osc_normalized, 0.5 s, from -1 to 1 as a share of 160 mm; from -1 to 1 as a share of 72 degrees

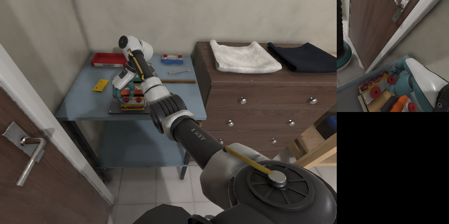R 612 -262 58, 0 0 -100, 10 99 0, 21, tips 16 28 125, 24 64 126, 6 63 126, -11 42 56, -22 41 51. Base. Head -39 44. Camera 88 -55 556, 51 -45 -73, -63 -77 4

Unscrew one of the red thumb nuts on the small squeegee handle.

[-0.004, 0.001, 0.005, -0.004, 0.002, -0.606, 0.26, -0.006, -0.041, 0.001, -0.005, 0.044, 0.001, 0.000, 0.051, 0.002, 0.002, -0.014, 0.053, 0.000, -0.001, 0.023, 0.000, 0.000, 0.000, 0.000, 0.000]
